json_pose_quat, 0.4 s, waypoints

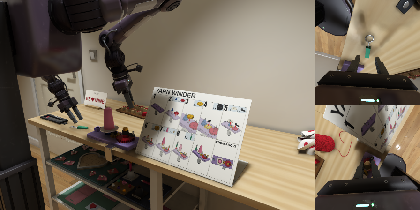R 363 -107 199, 23 -16 -96, -85 -51 -11, 21. L 360 284 54, 21 -46 -87, 91 41 0, 47. Base. Camera -374 -768 482, 78 55 -28, 57 -82 -2
{"right": {"position": [0.363, -0.107, 0.199], "rotation": [0.015, 0.859, -0.493, 0.140], "gripper": 0.021}, "left": {"position": [0.360, 0.284, 0.054], "rotation": [0.218, 0.526, 0.810, -0.140], "gripper": 0.047}, "base": [0.000, 0.000, 0.000]}

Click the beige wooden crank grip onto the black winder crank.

{"right": {"position": [0.360, -0.110, 0.142], "rotation": [0.047, 0.861, -0.493, 0.115], "gripper": 0.011}}
